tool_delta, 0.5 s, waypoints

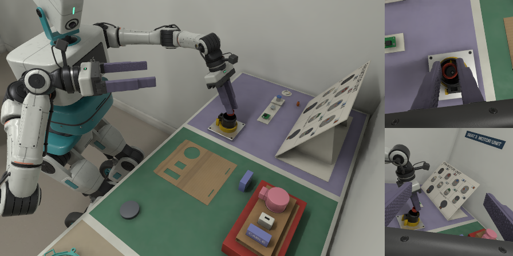R -122 364 616, 95 7 29, 30 -19 -93, 128. L 157 621 791, 37 89 -26, -57 0 -82, 27. Base. Camera 1531, 0 68 74, 100 -1 0

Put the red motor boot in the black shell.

R500500500 L490502517499500501495 B500500500
